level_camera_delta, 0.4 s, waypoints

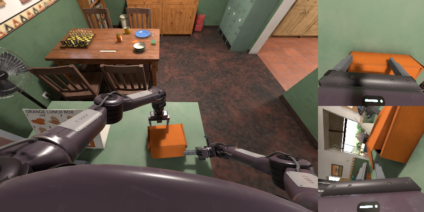R 161 769 175, -99 13 -3, 11 92 39, 23. L 0 775 375, 1 99 -12, 100 0 7, 110. Base. Camera 851, 0 83 56, 100 0 0

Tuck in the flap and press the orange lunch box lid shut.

R500490502493496510477 L500500500500500500500 B500500500
